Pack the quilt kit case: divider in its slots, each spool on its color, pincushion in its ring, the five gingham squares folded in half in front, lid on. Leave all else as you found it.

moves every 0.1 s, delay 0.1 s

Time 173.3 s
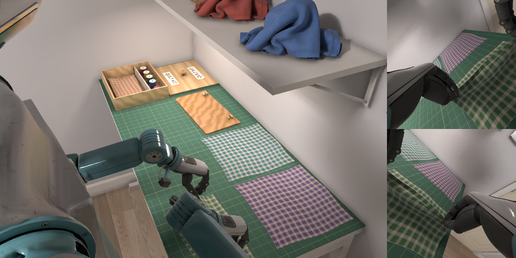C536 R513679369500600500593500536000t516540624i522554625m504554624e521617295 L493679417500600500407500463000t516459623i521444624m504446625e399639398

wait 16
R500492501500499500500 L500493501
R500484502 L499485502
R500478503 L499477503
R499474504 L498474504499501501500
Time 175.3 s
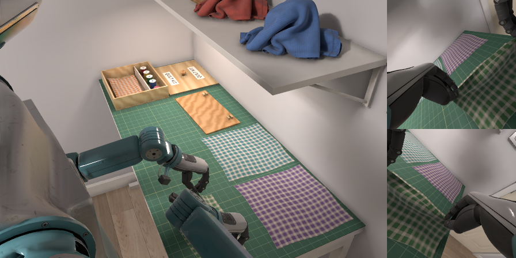C536 R512675370500600500593500537000t516540624i522554625m504554624e522616295 L493675417500600500407500463000t516459623i521444624m504446625e399639400

R497471507 L498471507
R494471509e503490513 L497471510
R492473511501501500500e501491516 L495472512501501500500
R489474514502503501500e497494518 L494474515502503501500
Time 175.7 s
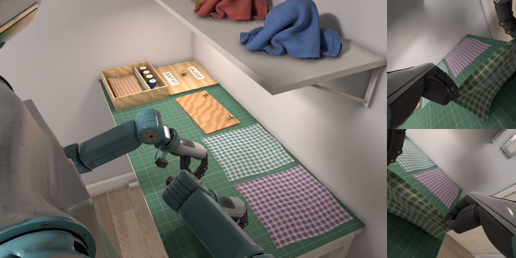C536 R511663373500600500593500537000t516540624i522554625m504554624e523612300 L492663420500600500407500464000t516459623i521444624m504446625e401637405

R487476515503504501500e494497520 L494476518503504501500
R486478517503504501500e492497521 L494477520503504501500
R485480517503504501500 L493478520503504501500
R484480517503504501500 L493479520503504502500
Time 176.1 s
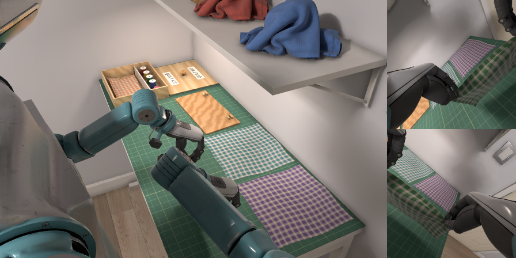C536 R506653380499600505595500532000t516540624i522554625m504554624e520611309 L489653428499600504405500469000t516459623i521444624m504446625e401633413

R485482516503503501500 L493482519503503502500
R487484515502503501500 L494484517502503501500
R490487511502503501500 L495487513502503500500
R492490508 L497490510
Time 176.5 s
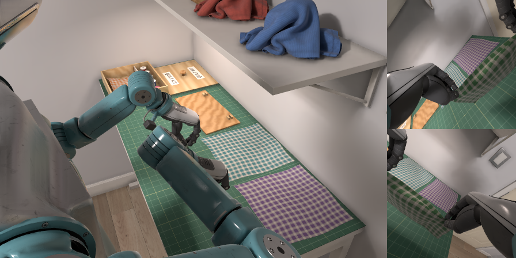C536 R500646387498600508596500527000t515541624i522554625m504554624e516610316 L487645436498600508403500474000t516459623i521444624m504446625e401630419

R496495504501501500500 L498494506501501501500
hold
R500500500
hold
